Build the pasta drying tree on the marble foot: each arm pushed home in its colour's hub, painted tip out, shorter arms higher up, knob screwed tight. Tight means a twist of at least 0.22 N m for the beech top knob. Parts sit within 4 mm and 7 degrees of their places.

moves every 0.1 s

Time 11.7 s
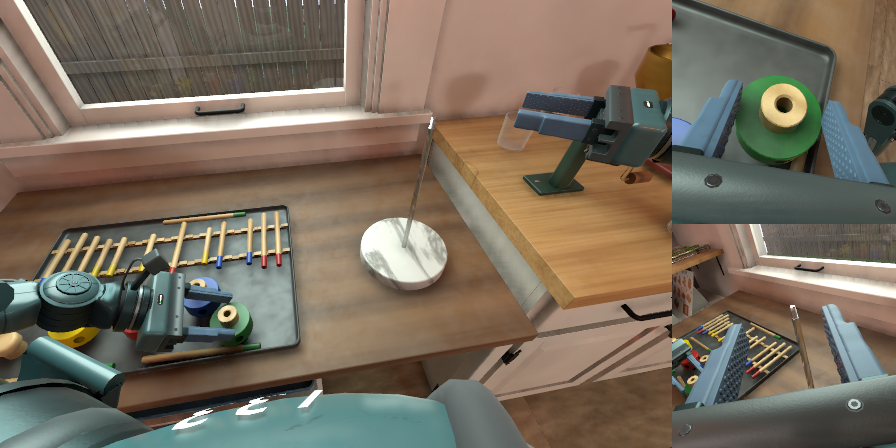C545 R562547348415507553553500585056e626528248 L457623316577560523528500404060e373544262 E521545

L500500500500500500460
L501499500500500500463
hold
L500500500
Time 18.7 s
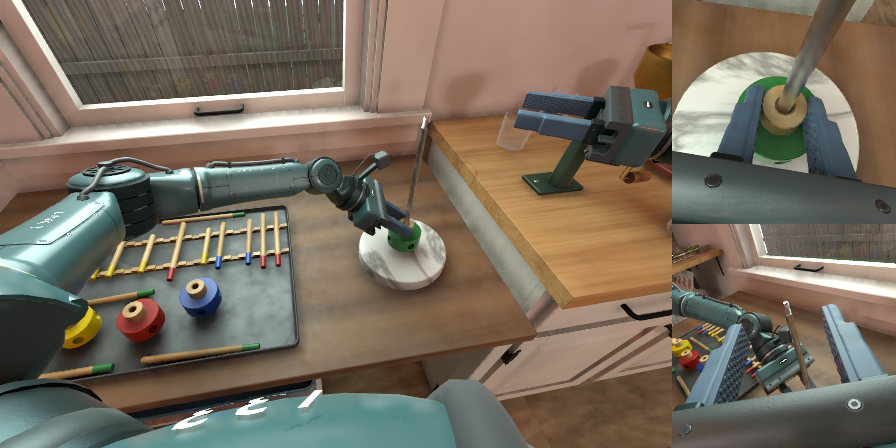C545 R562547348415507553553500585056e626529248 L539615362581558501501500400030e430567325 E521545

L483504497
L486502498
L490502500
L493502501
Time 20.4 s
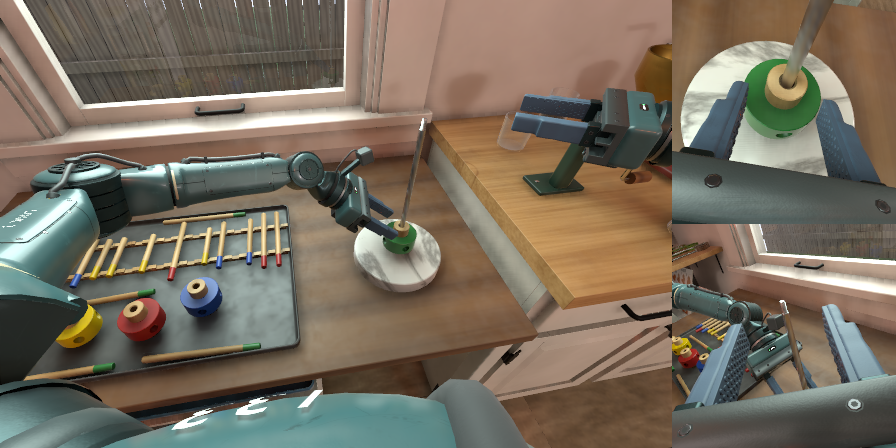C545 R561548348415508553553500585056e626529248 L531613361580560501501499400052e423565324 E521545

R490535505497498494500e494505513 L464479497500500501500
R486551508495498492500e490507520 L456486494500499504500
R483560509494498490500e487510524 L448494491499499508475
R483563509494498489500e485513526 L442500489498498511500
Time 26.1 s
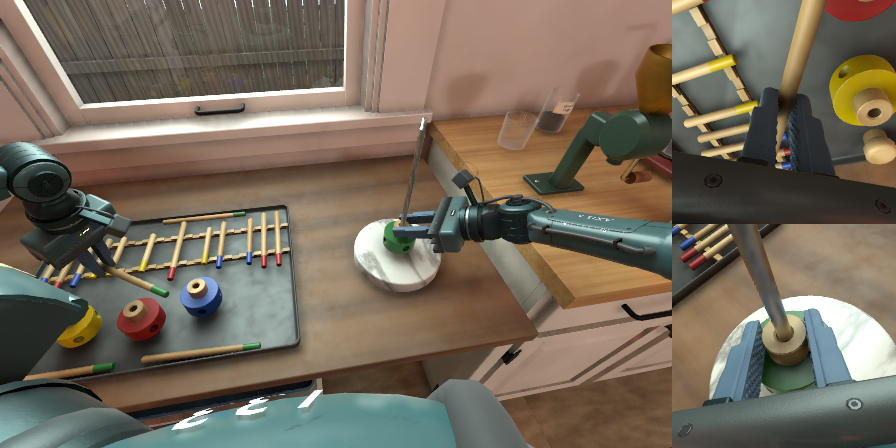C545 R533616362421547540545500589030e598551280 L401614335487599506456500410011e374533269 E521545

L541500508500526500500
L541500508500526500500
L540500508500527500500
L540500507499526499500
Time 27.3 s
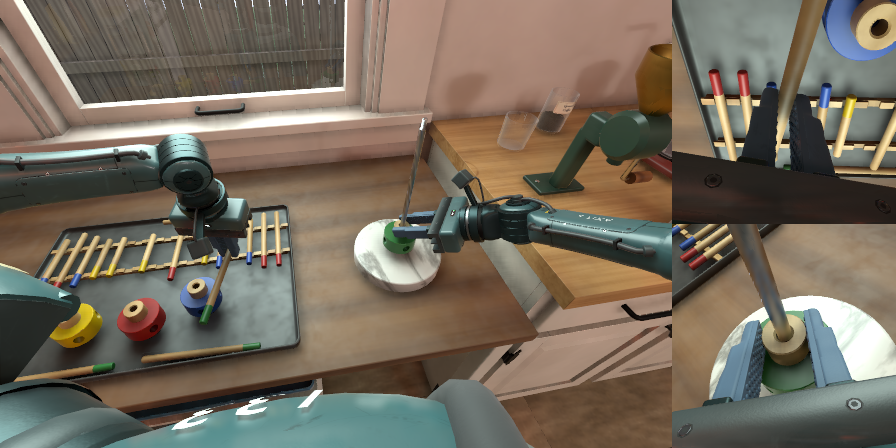C545 R533616362421547540545500589030e598551280 L455614344501599514401500510011e388548302 E521545

L541500506500527500500
L540500506500527499500
L540500506500526499500
L541501507500526500500
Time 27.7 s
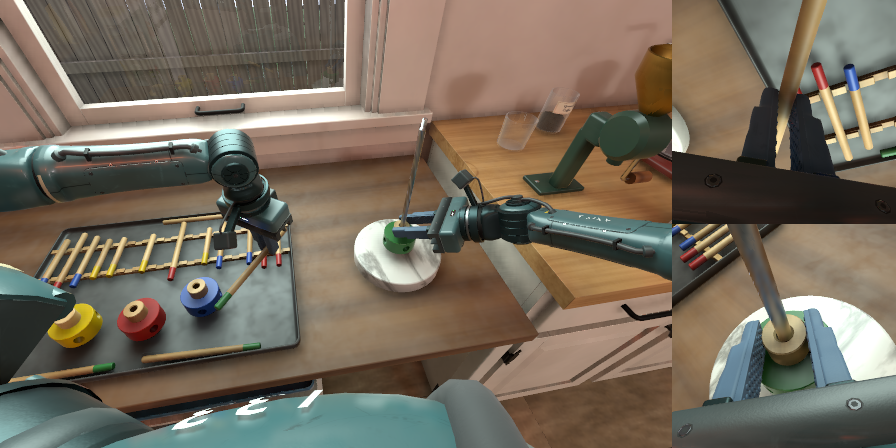C545 R533616362421547540545500589030e598551280 L471614346506599512411500545011e399552313 E521545

L541502507500527500500
L540502506500527500500
L539503505500526500500
L540504506500526500500
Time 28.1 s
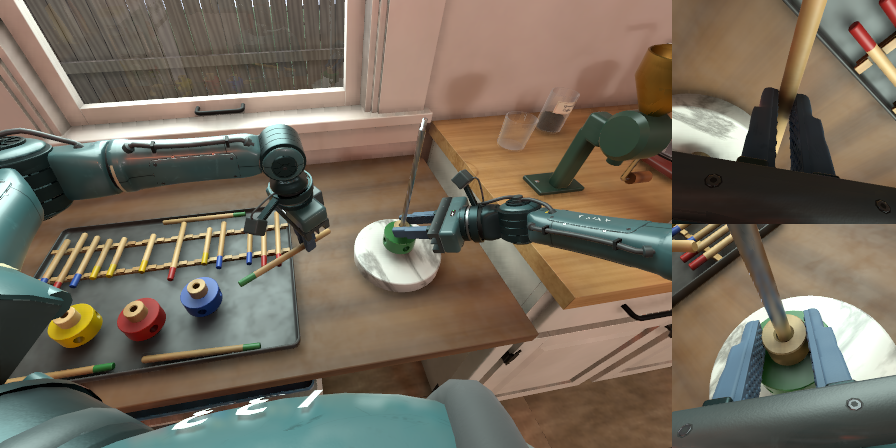C545 R533616362421547540545500589030e598551280 L489615349511599509436500577011e413555322 E521545

L538506506500523500500e533503515
L534508506501519500500e530502512
L530512506501514499500
L526515506500509499500
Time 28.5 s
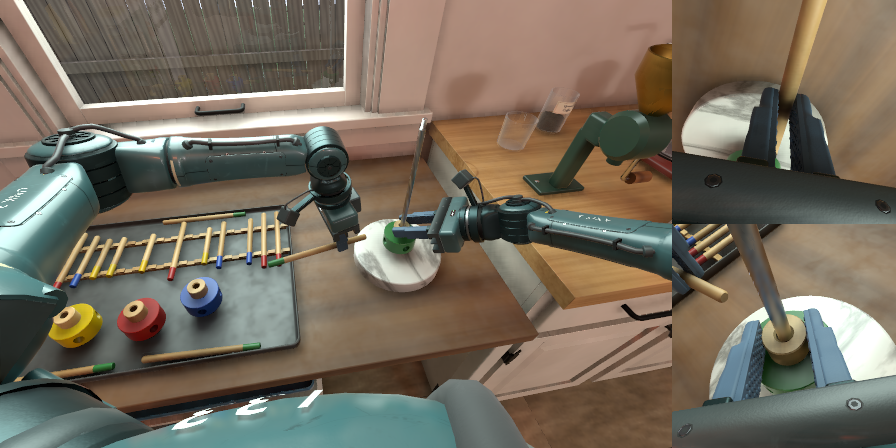C545 R533616362421547540545500589030e598551280 L506619352513599505466500594011e427557327 E521545

L519515506
L512511504
L505506502
hold
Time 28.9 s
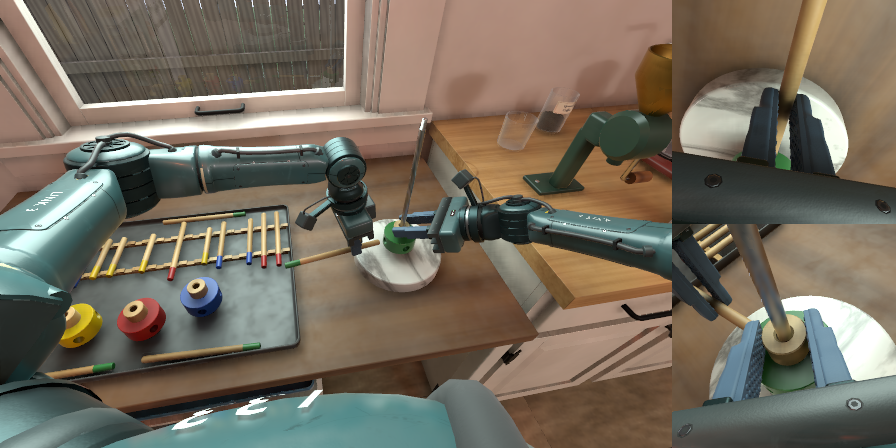C545 R533616362421547540545500589030e598551280 L512624354514599504469500595011e433560328 E521545

hold
hold
L502499501500501501500
L504499502500502502500
L505499502
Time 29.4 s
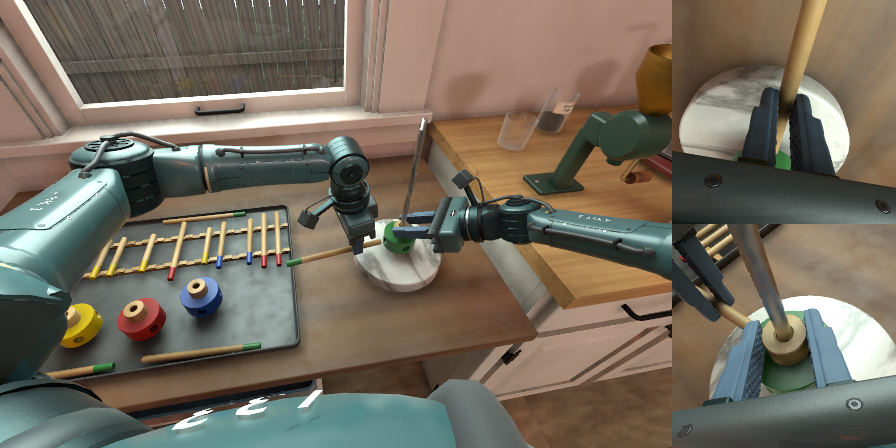C545 R533616362421547540545500589030e598551280 L513624354513599504470500595011e435560329 E521545

L505499502500501501500
R500503500499500500500 L507499503
R499505500 L510499503
R497507499499499499500 L512499503500500499500
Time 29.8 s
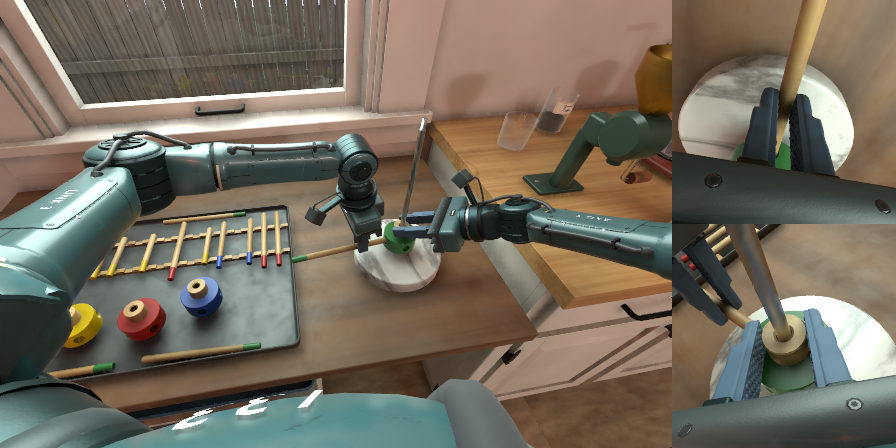C545 R533616363421547540545500589030e597551280 L516623355512599504471500596011e438560330 E521545

R495509498 L513499504501501497500
L516498504
R493509497 L521498505
R492509497498498500500 L523497505
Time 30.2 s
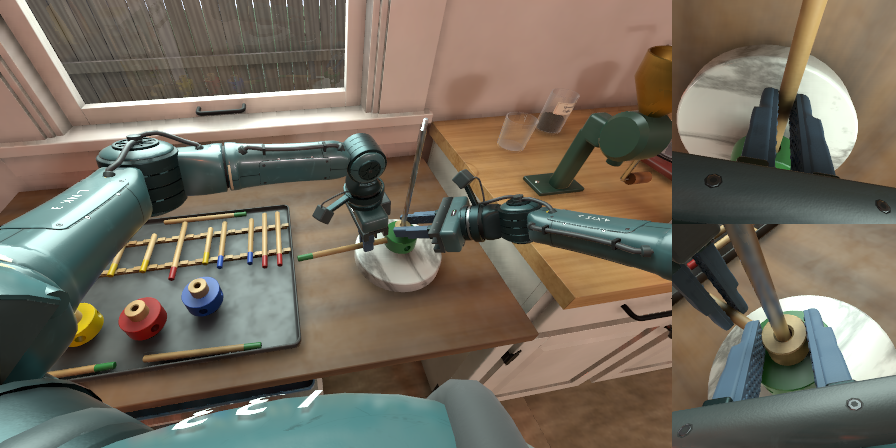C545 R534616363422547540546500589030e598551280 L519624356511599504471499596011e442560330 E521545

R491509497 L522496505501501495500
hold
R491509496 L514497503
L512497502
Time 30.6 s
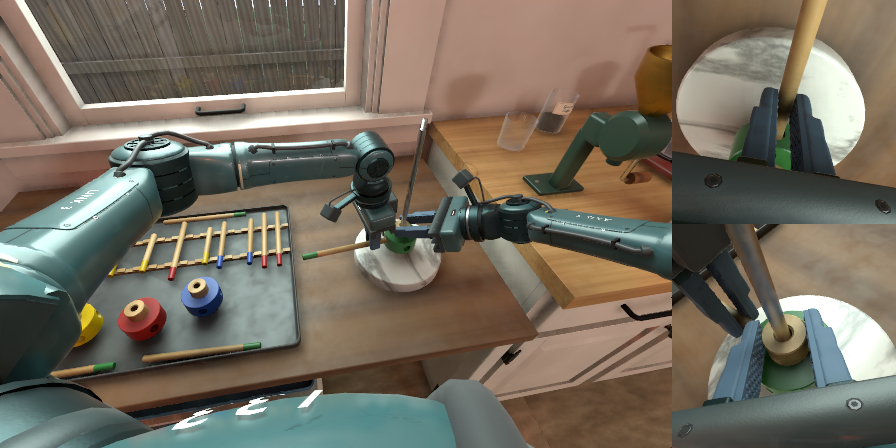C545 R534616363422547540545500589030e598551280 L522623357511599504471500596011e445560330 E521545

hold
L510497502
R495507498499499500500 L505499501501500498500
R498504499 L501500500500500500511
R499502499 L500500500
R499501499500500501500 L498499500
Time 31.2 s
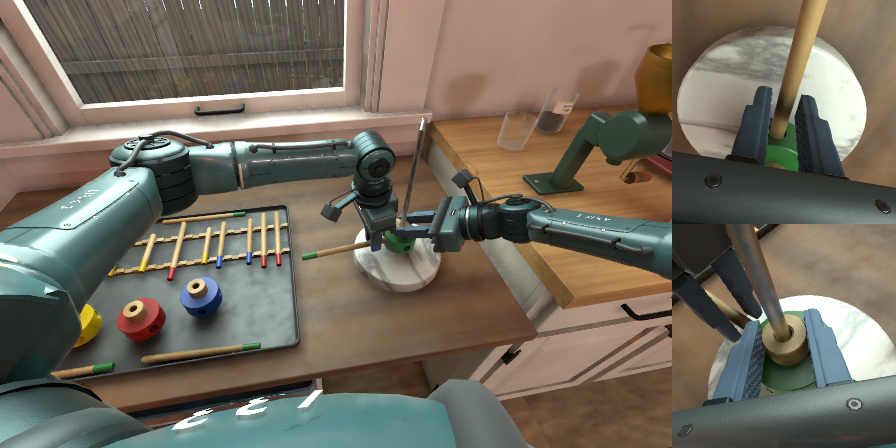C545 R534616363421547540545500589030e597551280 L522623357511599504471500596019e445560330 E521545

R499500499 L495491499
L490482498500498500500
R500500500499504500500 L477482498500491500500e476488500
R500500501499509500500 L464487498500483500496
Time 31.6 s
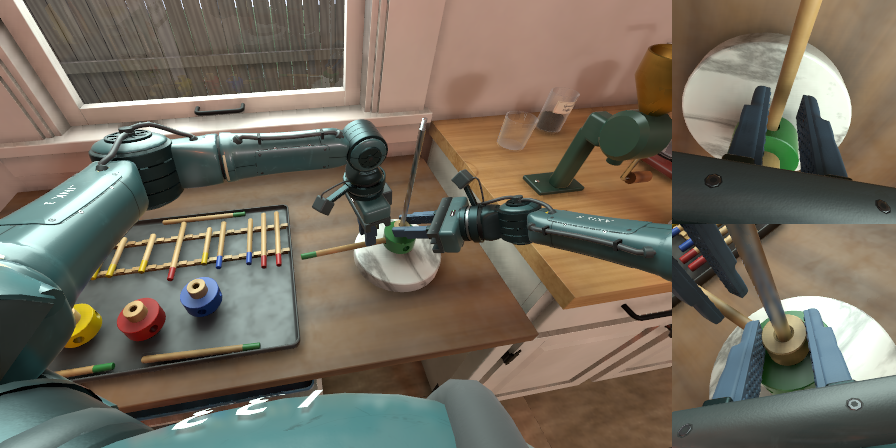C545 R533616362422547542547500588030e598551279 L516617356511599505466500594022e438557330 E521545

R501500501500514500500 L455493499500478500500
R501500501500518500500 L450497499500474500500
R501501501500520500500 L448499499500473500500
R502501501500521501500 L448499498500473500500
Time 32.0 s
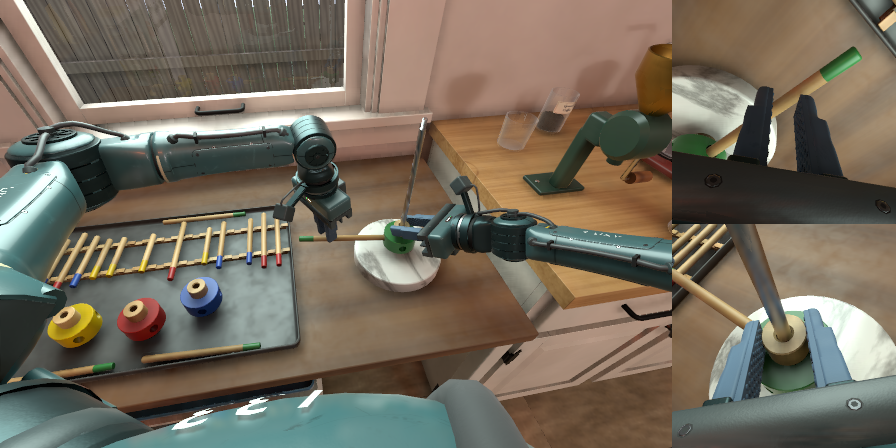C545 R534616363436547560568500573030e604552275 L495615356509599509434499575018e419555325 E521545

R502501501499521501500 L448499496500473500500
R502501501499521500500e503524490 L449499494500473500500
R501501500500521500500 L449500492500473500500
R502501500500521500500 L449500490500473500500
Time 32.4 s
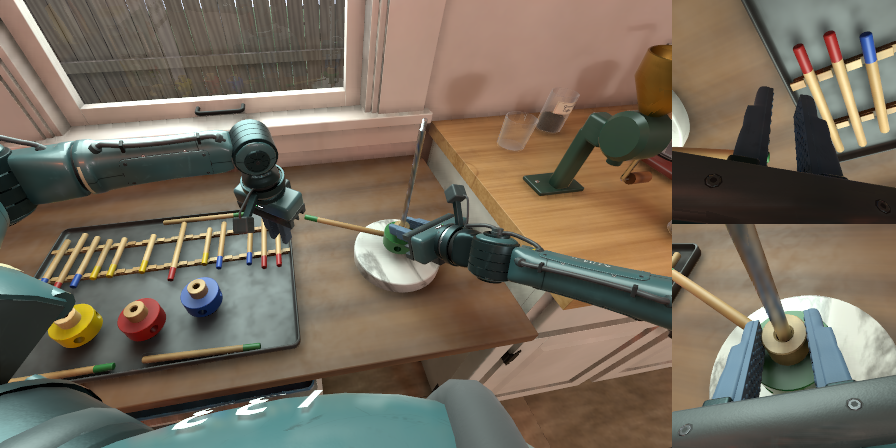C545 R534616363458547578588500548030e606563270 L472615354505599512409499542018e402553315 E521545

R503501501499521501500 L448500489500473501500
R502501501499521501500 L449499489500474500500
R502501500500521500500 L450500486500473500500
R502501500500520500500 L451500484500473500500
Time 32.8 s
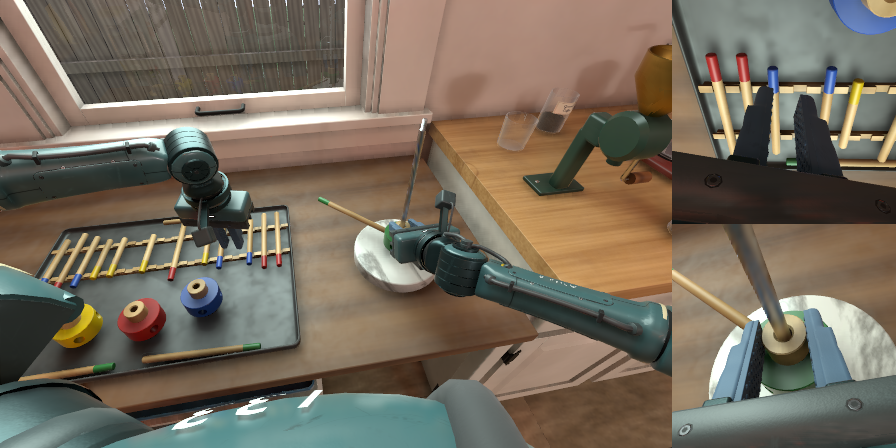C545 R535616364485547587598500517030e600573270 L450615348500599513400499502018e387548300 E521545

R502501500500521500500 L450500482500473500500
R502501500499521501500 L451500480500473500500
R502501500499521501500 L453500478500473501500
R502501499500521500500 L454500476500473501500
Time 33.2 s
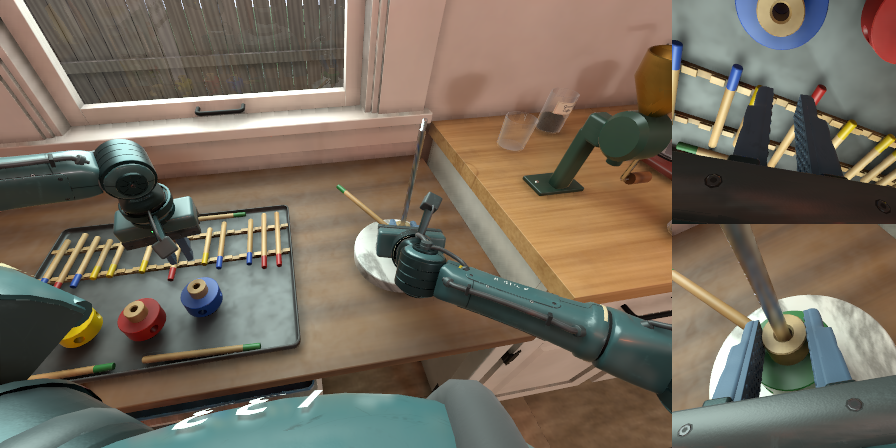C545 R536616364513547587599500486030e590578274 L428615340494599512408499461018e378540284 E521545

R503501499500521500500 L454500474500473500500e487483459
R503501499500520500500 L455500472500473500500
R502501499499516500500 L456500471500473500500
R502501499499511501500 L458500470500474500500
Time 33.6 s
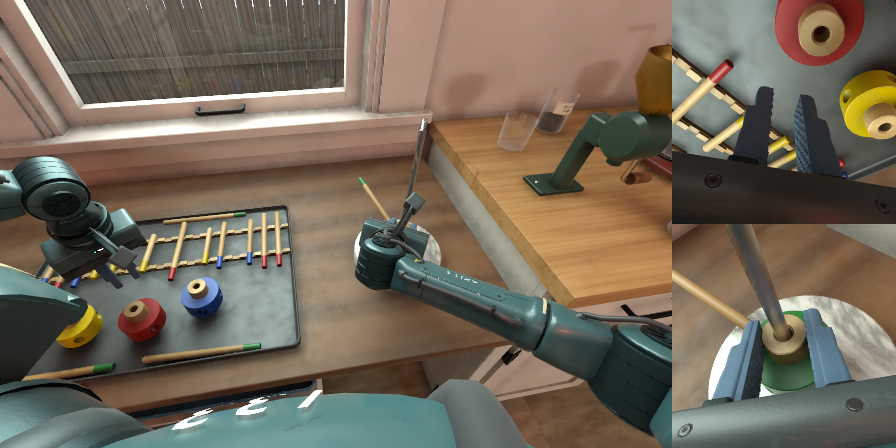C545 R537616364537547580591500458030e577581277 L408615328490599509432499427018e373532266 E521545

R501501499500506501500 L459500469500473500500
L460500467500473500500e502486462
L460500466500473500500e504488462
L461500465500473500500e506487464
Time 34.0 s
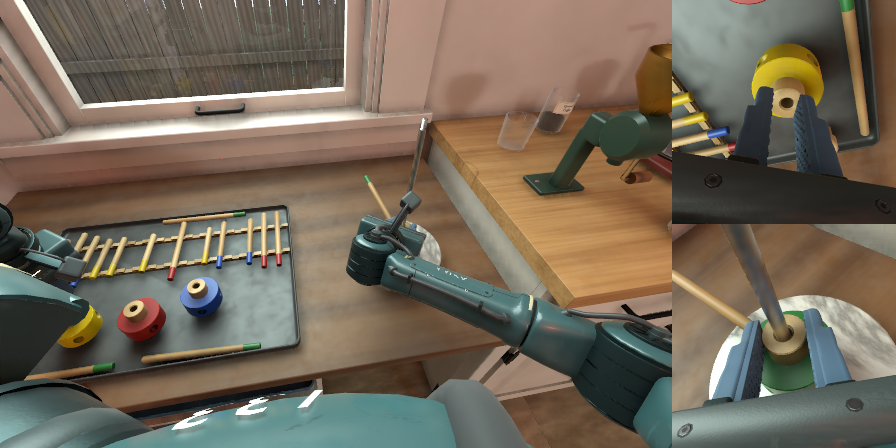C545 R537616364541547578588500453030e575581278 L392615315487599505462500408018e374525249 E521545

L462500463500473500500e508487466
L464501463500474500500e508492468
L468510467500475500500
L475518473500479501500
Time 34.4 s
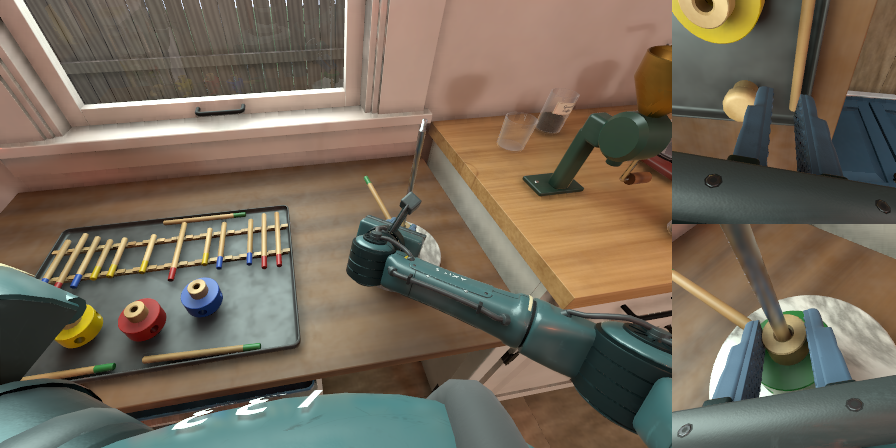C545 R537617364541547578588500453030e575581278 L376616300487599500502500400018e377521235 E521545

L486513485500489501500
L495504495
hold
L501500500500500500500
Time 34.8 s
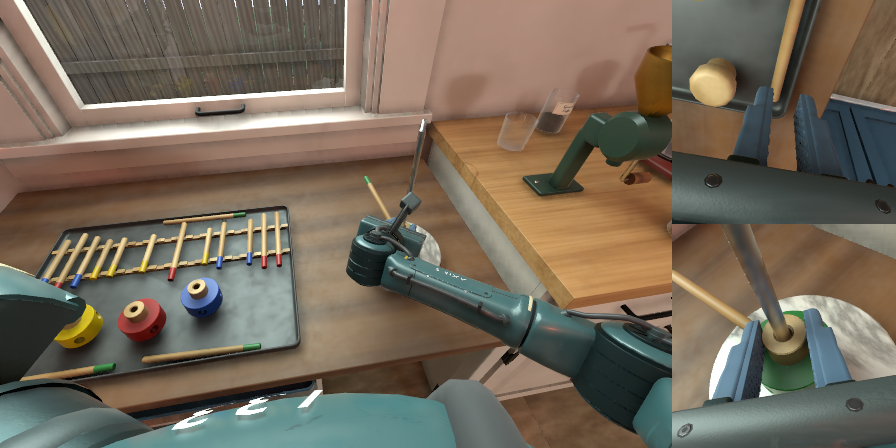C545 R537617364541547578588500453030e575582278 L370620294486599498516500401018e377521234 E521545

L501501500499500500482
L501506500497500498500
L501512500495500495500
L503520500493499492500
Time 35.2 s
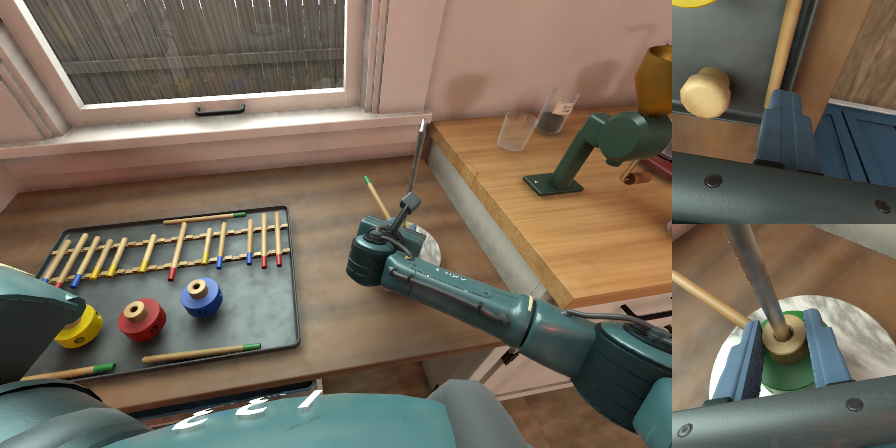C545 R537617364541547578588500453030e575582278 L371624294491599492517494402000e376523237 E521545

L504525500491499490500
L503524500492500492500
L502520500494500494500
L501515500
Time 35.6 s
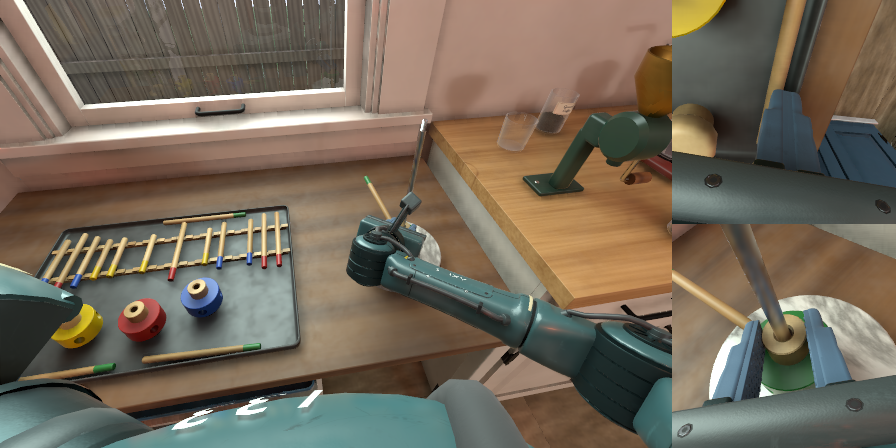C545 R537617363541547578588500453030e575582278 L372634294503598482516481403000e373528248 E521545

L500511501502500500500e499506502
L499506504509500502500e501502488
L499503506514500502500
L499503507512500502500
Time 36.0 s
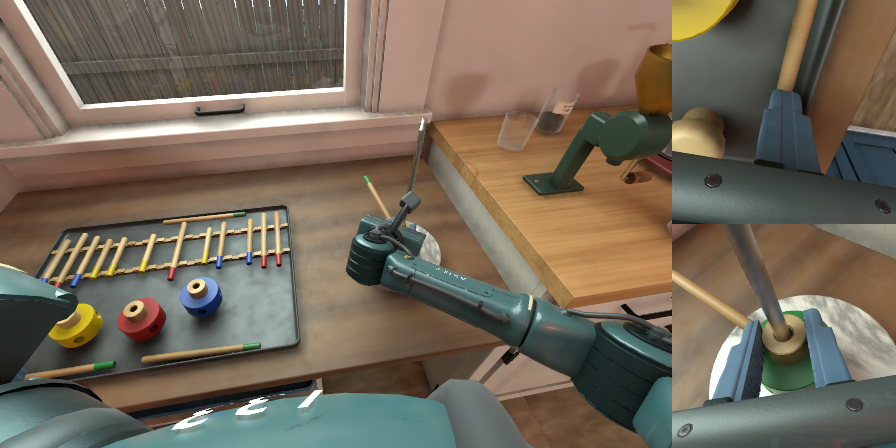C545 R537616364541547578588500453030e575581278 L372636296501600495516495401000e374529245 E521545

L499503508507500501500
L499503507
L499502505
L499501503501500500500
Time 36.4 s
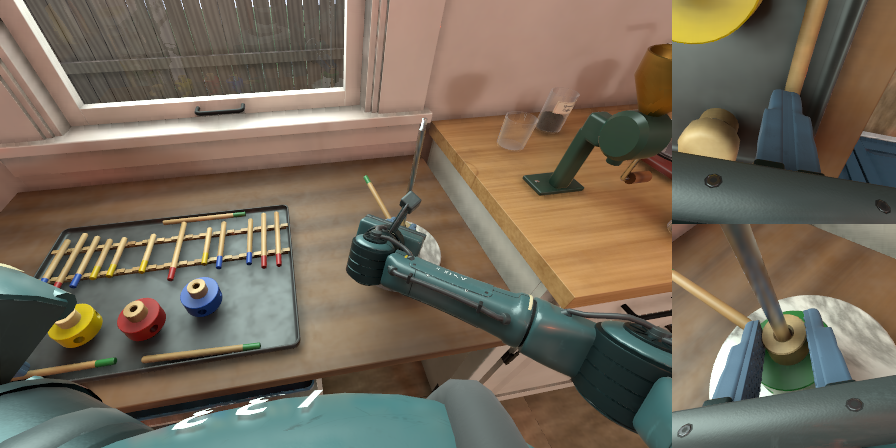C545 R537616364541547578588500453030e575581278 L371635299500600499516499401000e374529244 E521545

L500499501501500500518
L500494500
L500487500500500501500
L500481498500500502500
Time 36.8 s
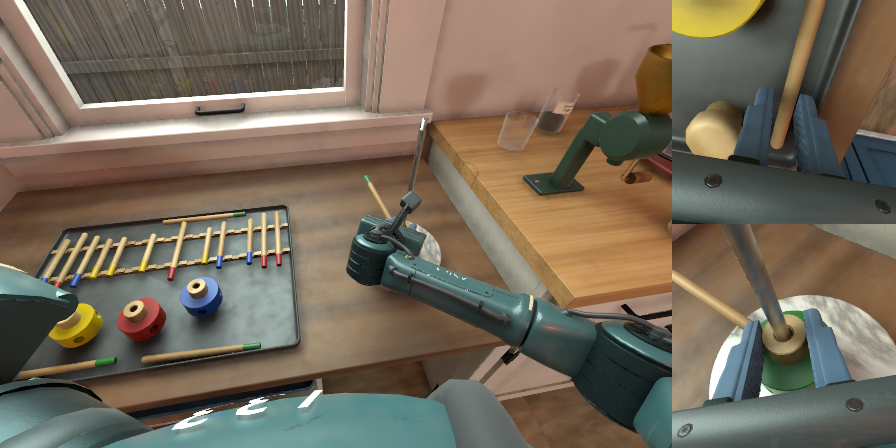C545 R537616364541547578588500453030e575581278 L371632299499600500516500401018e374528242 E521545

L500479498499500504500
L500482497499500506500
L501487497499500508500
L501490497499500507500
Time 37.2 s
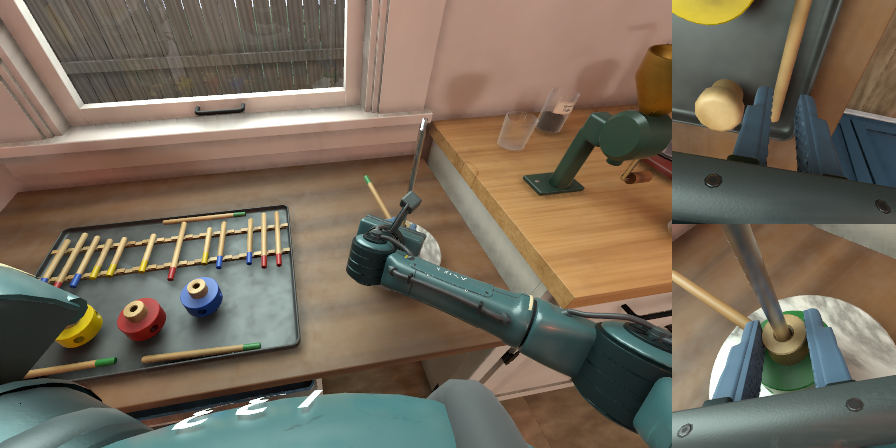C545 R537616364541547578588500453030e575581278 L371625297491600499516500401018e376523239 E521545

L500492498499500505500
hold
L500499500500500501500
L500500500
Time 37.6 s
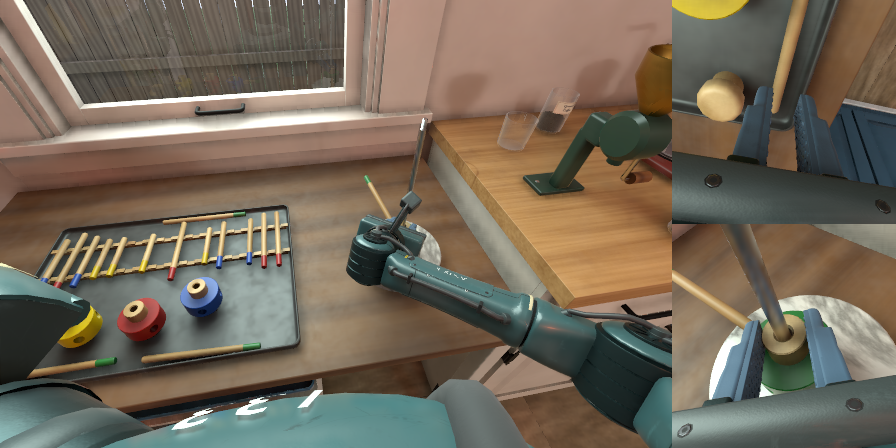C545 R537616364541547578588500453030e575581278 L371623297486599498516500401018e376521239 E521545

hold
L500502500
L500510500e498506504
L500520501e496510509
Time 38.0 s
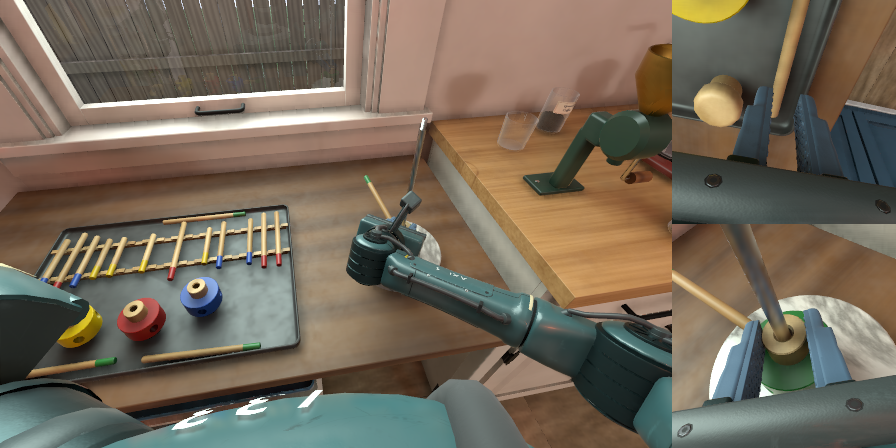C545 R537616364541547578588500453030e575581278 L371626297486599498516500401018e376522240 E521545

L500526501e495512514
L500526501
L500521500
L500515500
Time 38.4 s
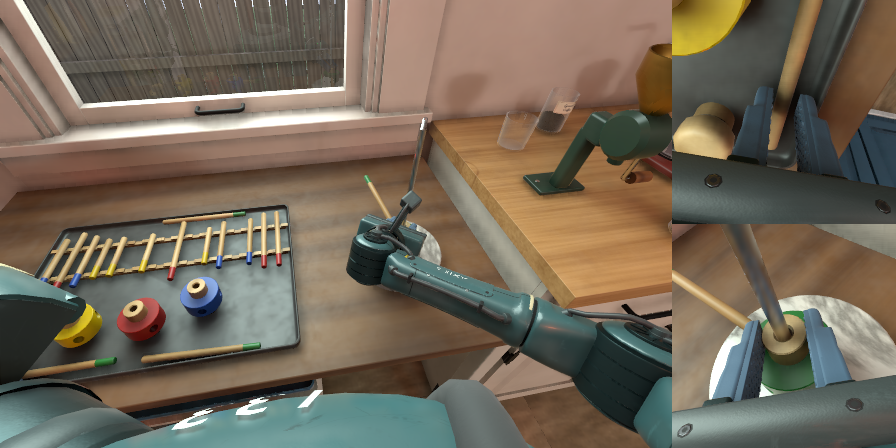C545 R537616363541547578588500453030e575581278 L371636297486599498516500401018e374527246 E521545

L500508500
L501504500
hold
L500500500
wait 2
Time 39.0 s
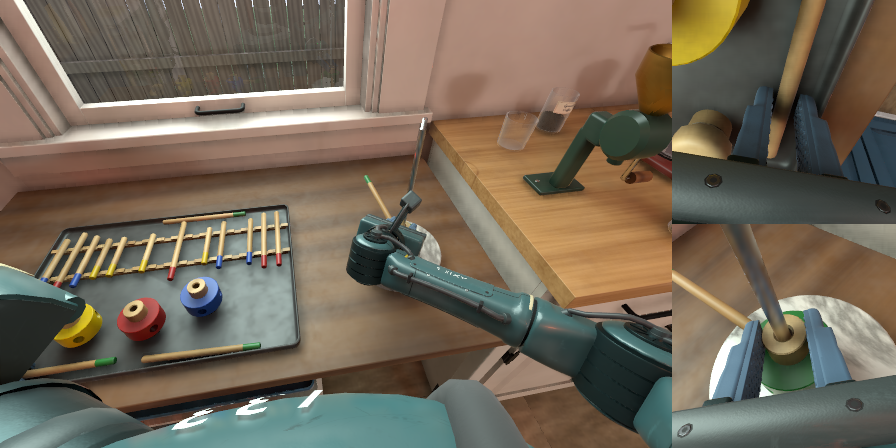C545 R537616364541547578588500453030e575581278 L371638297487599498516500401018e374528248 E521545

R501501499500500500516 L500500500500500500482
hold
hold
hold
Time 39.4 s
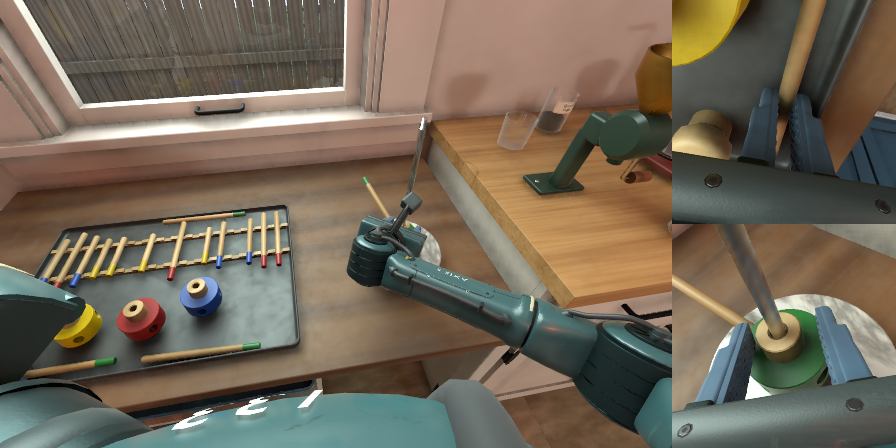C545 R537616363542547578588500453046e575581278 L371638297487599498516500401011e373528248 E521545

hold
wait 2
R500500501500496500500 L500489500
R499500501500491500500 L500475500
R499500500500485500500e524493495 L502460501500503500500e506486477
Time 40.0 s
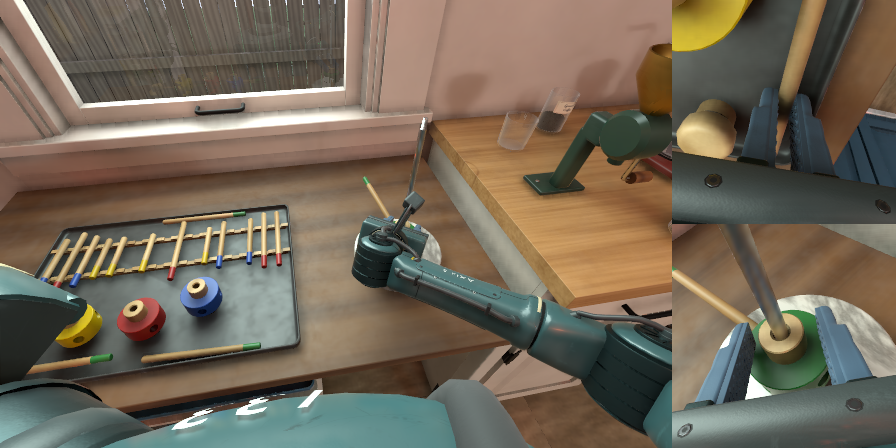C545 R537616363536547581591500459046e578581277 L371633297487599498516500401011e374525245 E521545

R499500500500481500500 L505452504500507500500e508484475
R499500501500479500500 L511458510500512500500e506488485
R498501501500479500500 L518471516499517500500e502494498
R498500501500479500500 L526484524499522500500e497502511
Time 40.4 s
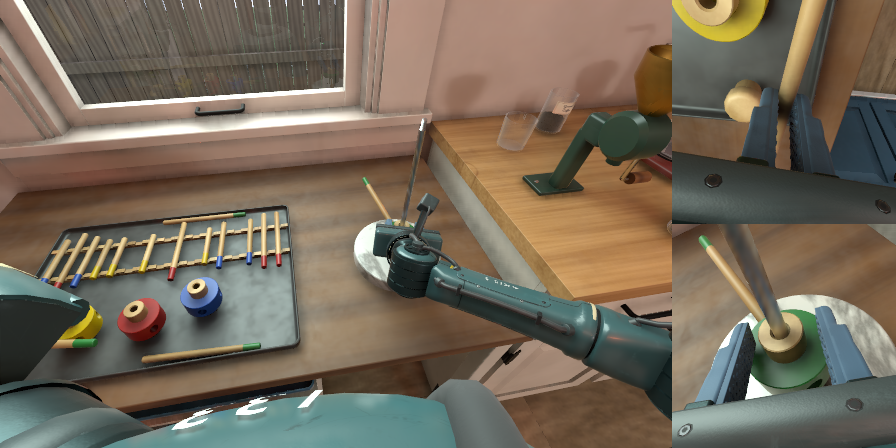C545 R536617364511547588599500488046e591578274 L376615302486599500499500400011e377520238 E521545

R498500500500479500500 L532495529500525500500e494507521
R498500500500479500500 L534500531500526500500
R498500500500479500500 L535500530500526500500
R498500500500479500500 L537500529500527500500
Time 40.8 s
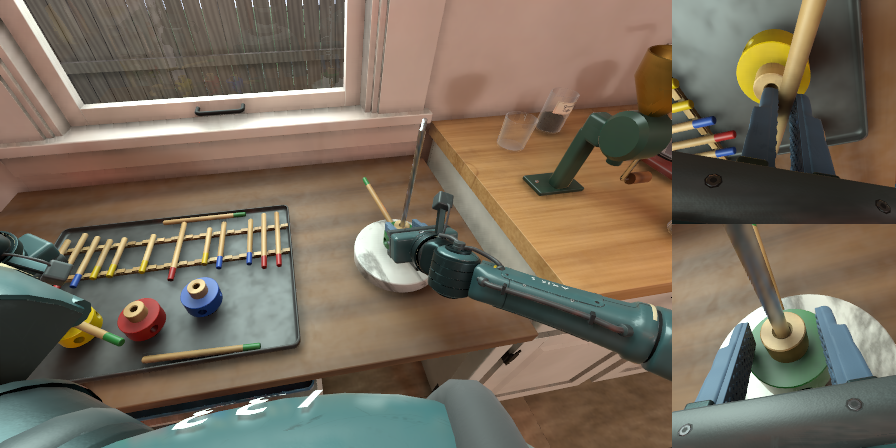C545 R535617363483547587598500520046e601572270 L391614314487599505460500408011e374524249 E521545

R498500500500479500500 L537500528500527500500
R498500500500478500500 L538500527501526499500
R498500499500479500500 L539500526501526499500
R498499499500479500500 L540500525500527500500
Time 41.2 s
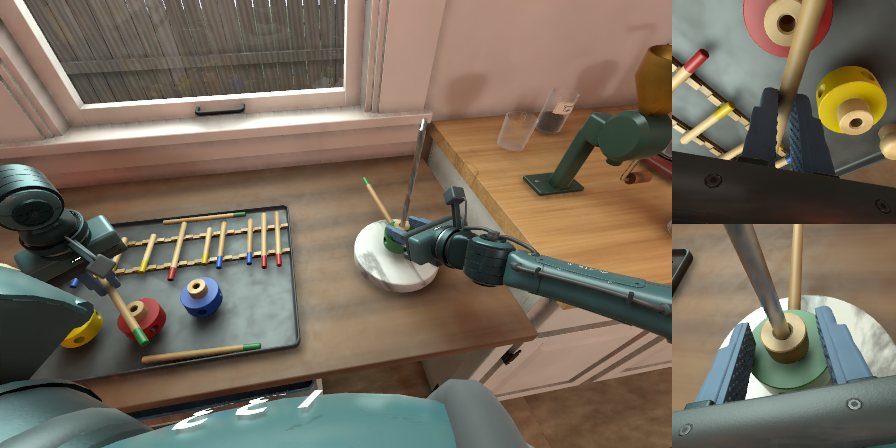C545 R534617363456547577587500550046e606563271 L408614326491599511427500432011e373529264 E521545

R497500499500479500500 L540501524500526500500
R497500499500479500500 L541501522500526500500
R498500498500479500500 L541500520500526500500
R498499498500479500500 L542499519500527500500
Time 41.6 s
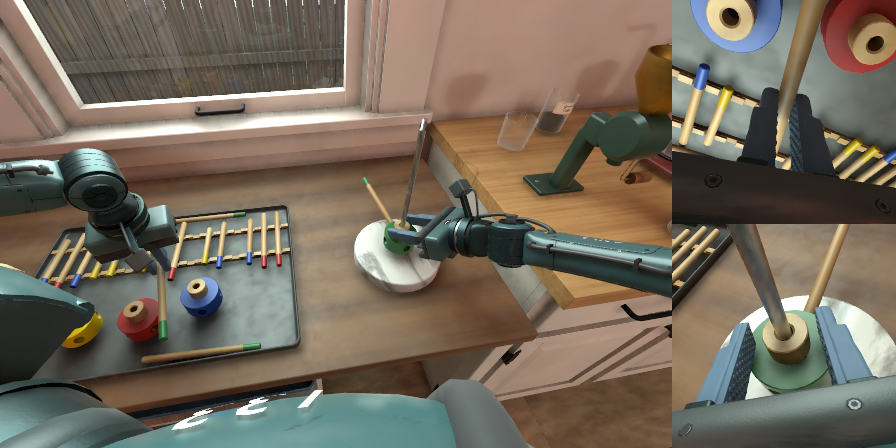C545 R534617363437547562570500572046e603552276 L424614335494599513408500461011e376537279 E521545

R498499498499479500500 L543500519500527500500
R499500498499484500500 L543500517500526500500
R499500499500489500474 L544500516500526500500
R499501499500494500500 L545500514500526500500
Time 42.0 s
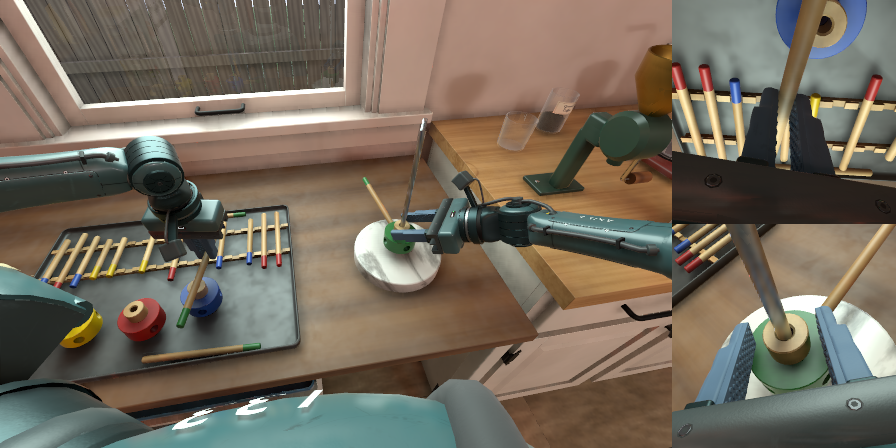C545 R534617362422547541547500588045e598550280 L445614343501599514400500506011e383546294 E521545

L545500513501527499500e523514531
L544500511500526499500e525510530
L546499509500527500500e529510531
L546500508500526500500e531511529
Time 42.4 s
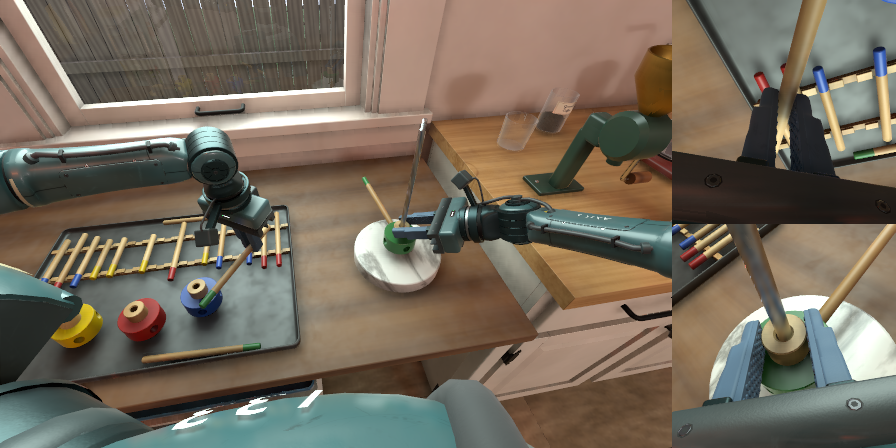C545 R533617362421547540545500589030e597550280 L465614348506599512411500546011e394551308 E521545

L545501508500526500500e532509527
L545500507500526500500
L546500505501527500500
L546501503500527500500
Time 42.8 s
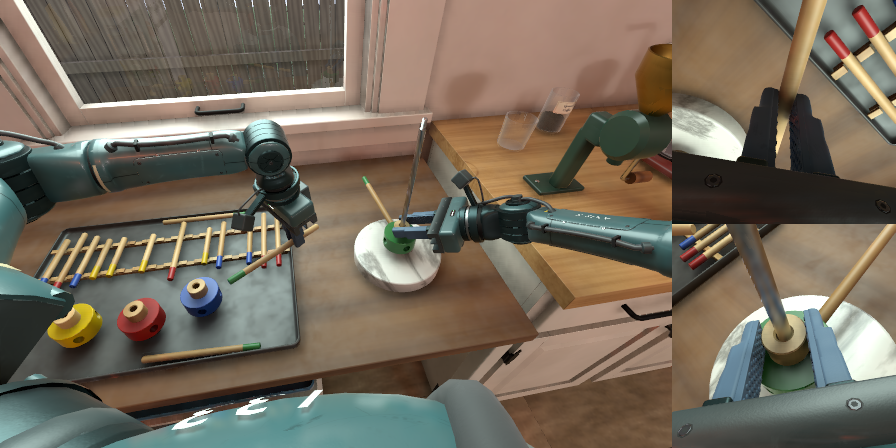C545 R533616362421547540545500589030e597550280 L483614351510599509432500574011e409555320 E521545

L545502502500526500500
L542505502500524499500
L537509502500521499500
L530514504500512500500
